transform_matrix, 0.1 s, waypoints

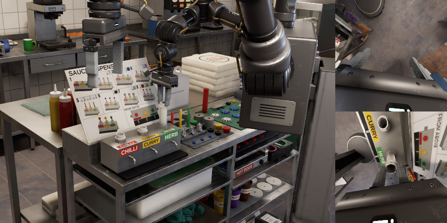R 485 -236 218, 1 1 -100, 87 -49 0, 30. L 386 501 523, 0 0 -100, 0 100 0, 110. Base. Camera 23 1252 746, 27 -90 -34, -95 -30 3
right matrix: 0.486 0.874 0.006 0.485 0.874 -0.486 0.006 -0.236 0.008 0.003 -1.000 0.218; gripper: 0.030
left matrix: -1.000 0.000 0.000 0.386 0.000 1.000 0.000 0.501 0.000 0.000 -1.000 0.523; gripper: 0.110
base: 0.000 0.000 0.000

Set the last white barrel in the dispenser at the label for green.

right matrix: 0.476 0.880 0.005 0.485 0.880 -0.476 -0.001 -0.235 0.002 0.005 -1.000 0.186; gripper: 0.024
left matrix: -1.000 0.001 0.000 0.387 0.001 1.000 0.000 0.501 0.000 0.000 -1.000 0.522
base: 0.000 0.000 -0.001
